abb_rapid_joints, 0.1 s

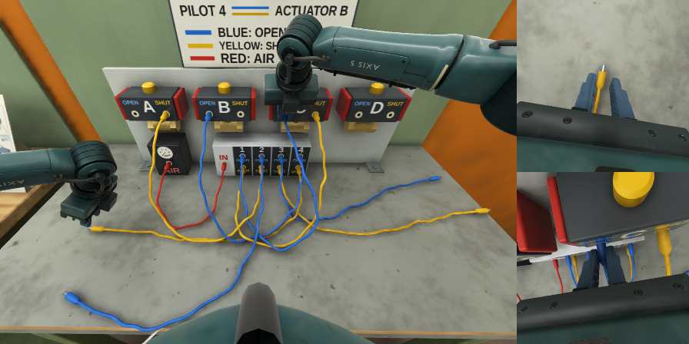R joints 105 20 -96 79 -102 76 -118, 614 -68 236, 50 0 -87, 0 -100 0, 13. L joints 99 63 -118 109 -114 92 -45, 422 412 64, 3 51 -86, 100 -8 -2, 23. Torso joints 356. Base. Head 0 42. Camera 112 0 490, 74 0 -67, 0 -100 0
T_ROB_R: MoveAbsJ [104.6,19.7,-96.1,79.3,-102.4,76.5,-118.2], vmax, fine, tool0;
T_ROB_R: g_MoveTo 12.7;
T_ROB_L: MoveAbsJ [99.5,62.6,-118.3,109.3,-114.2,91.6,-45.0], vmax, fine, tool0;
T_ROB_L: g_MoveTo 22.6;
Set_torso [355.6];
Set_base [0.0,0.0,0.0];
Set_head [0.0,42.0];

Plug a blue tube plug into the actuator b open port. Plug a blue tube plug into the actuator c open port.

T_ROB_R: MoveAbsJ [104.6,19.7,-96.1,79.2,-102.4,76.5,-118.3], vmax, fine, tool0;
T_ROB_R: g_MoveTo 22.7;
Set_base [-0.1,0.0,0.0];
Set_head [0.1,42.0];
